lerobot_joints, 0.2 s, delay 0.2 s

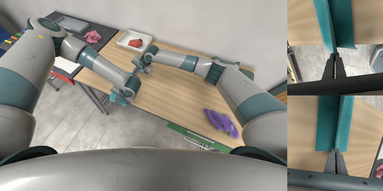R joints 63 16 -84 79 66 -53 -92, 685 74 854, 22 46 -86, 37 78 51, 3. L joints 85 15 -127 117 63 -90 86, 477 172 854, 21 46 -86, -36 -78 -51, 4. Torso joints 802. Base. Head 0 60. Camera 124 0 1510, 50 0 -87, 0 -100 0
{"right_j1.pos": 63.0, "right_j2.pos": 16.2, "right_j3.pos": -83.6, "right_j4.pos": 79.2, "right_j5.pos": 65.8, "right_j6.pos": -53.1, "right_j7.pos": -92.3, "right_grip.pos": 2, "left_j1.pos": 85.3, "left_j2.pos": 15.3, "left_j3.pos": -127.1, "left_j4.pos": 117.4, "left_j5.pos": 63.2, "left_j6.pos": -89.7, "left_j7.pos": 86.2, "left_grip.pos": 3, "t1.pos": 801.6, "forward.pos": 0.0, "left.pos": 0.0, "turn_left.pos": 0.0, "pan.pos": 0.1, "tilt.pos": 59.9}

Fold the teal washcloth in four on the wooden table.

{"right_j1.pos": 57.0, "right_j2.pos": 22.6, "right_j3.pos": -81.4, "right_j4.pos": 84.0, "right_j5.pos": 63.5, "right_j6.pos": -42.0, "right_j7.pos": -95.3, "right_grip.pos": 0, "left_j1.pos": 81.2, "left_j2.pos": 5.8, "left_j3.pos": -129.5, "left_j4.pos": 111.5, "left_j5.pos": 64.5, "left_j6.pos": -97.7, "left_j7.pos": 91.7, "left_grip.pos": 5, "t1.pos": 801.8, "forward.pos": -0.1, "left.pos": 0.2, "turn_left.pos": 0.0, "pan.pos": 0.1, "tilt.pos": 59.8}
